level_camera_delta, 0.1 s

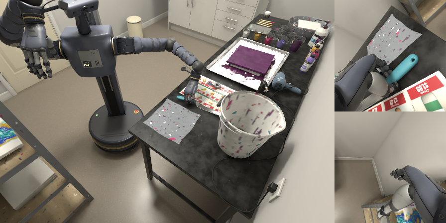R -421 396 576, 0 100 0, 12 0 -99, 96, tips 15 -12 123, 21 106 124, 4 106 125, -13 107 122, -28 104 102. L 149 877 878, 15 98 -10, 59 0 81, 22, tips 18 -28 124, 18 -66 125, 4 -64 125, -12 -61 121, -28 -61 109. Camera 898, 0 75 66, 100 0 0

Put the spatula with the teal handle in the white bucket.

L500487500500500500485t501461482i501524491m501511495r500504499l500500500
